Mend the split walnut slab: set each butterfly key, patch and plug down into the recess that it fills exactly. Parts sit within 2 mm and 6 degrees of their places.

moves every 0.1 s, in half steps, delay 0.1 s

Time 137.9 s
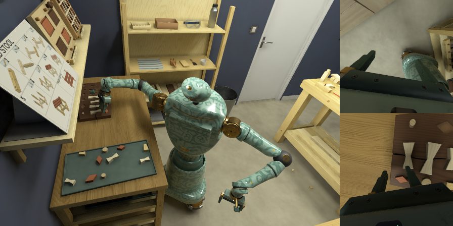C540 R393736525476595482439500579049e459708578 L612795389500600499409501542110e671711419

R515498394500486500500
R515498391498486499500
R515498391500486497500
R515498394501486498500
R515498394501486498500
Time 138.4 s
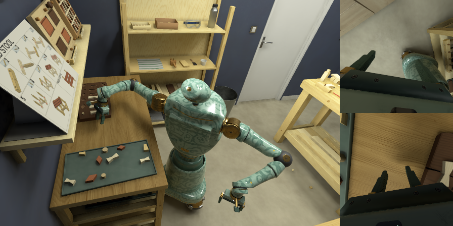C540 R397736495480596480429500570049e443702567 L612795389500600499409501542110e672711419

R515498391501486498500
R515498391500486500500
R517498393500486500500
R515498394501486498500
R514496393501486498500e461480405
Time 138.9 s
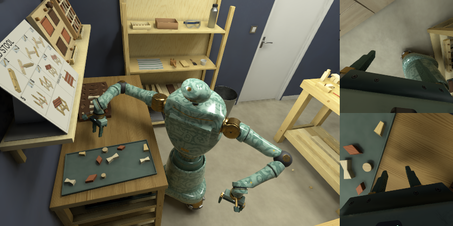C540 R402736466484597479420500560049e427696546 L612795389500600499409501542110e671711419

R515498391500486500500e468476406
R517498395500486500500e476478405
R514498396500486500500
R512496394500486500500
R515496394500486500500
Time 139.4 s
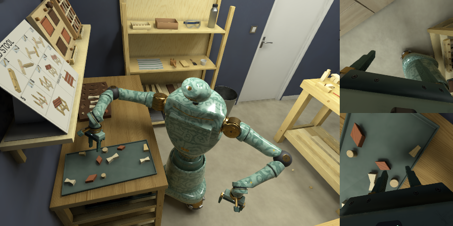C540 R406736436489597479413500549049e419691519 L612795389500600499409501542110e671711419

R515496394500488500500
R514498393500486500500
R513506403500486500500
R510512419500486500500
R507520443500486500500e519504442
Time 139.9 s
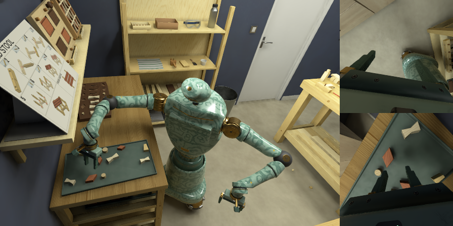C540 R411737407493598480407501537049e422689490 L612795389500600499409501542110e671711419

R502524467500486500500
R499520486500490500500
R500514497500494500500
R499506502
hold
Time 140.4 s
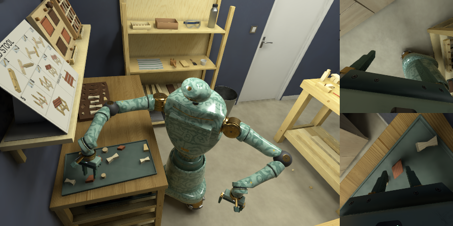C540 R412742398496598480404501527049e425691481 L612795389500600499409500542110e671711419

hold
hold
hold
R499508502
R499520502
R499524502
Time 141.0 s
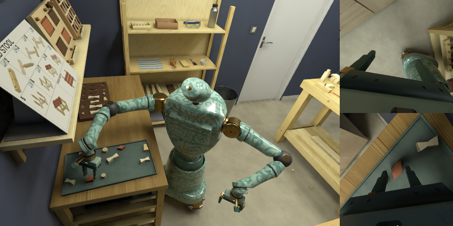C540 R412744398496598480404501527049e425691481 L612795389500600499409500542110e671711419

R500520500499500502500
R500512500
R500506500
hold
hold
